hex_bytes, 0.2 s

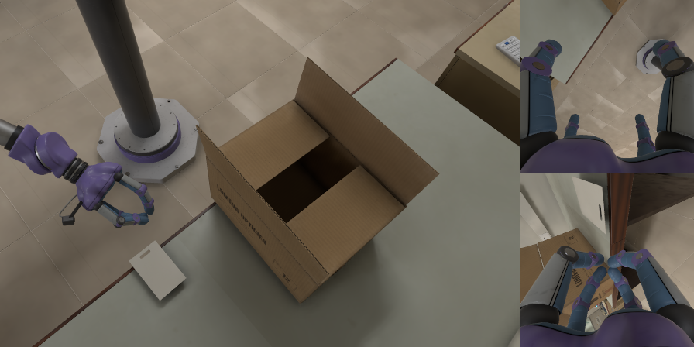R -233 912 350, 79 50 -34, 12 42 90, 17, tips 0 -22 175, 15 0 173, 0 15 173, -15 0 173. L 195 486 776, 0 100 0, -78 0 -62, 195, tips 0 110 179, 110 0 179, 0 -110 179, -110 0 179. Camera 971, 6 88 46, 100 -7 0

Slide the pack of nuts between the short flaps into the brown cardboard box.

8F773679E9D3840787EC68008817A971F80078A80071F78A8E180078A800800800800800800000800800800800800800800800800800800800
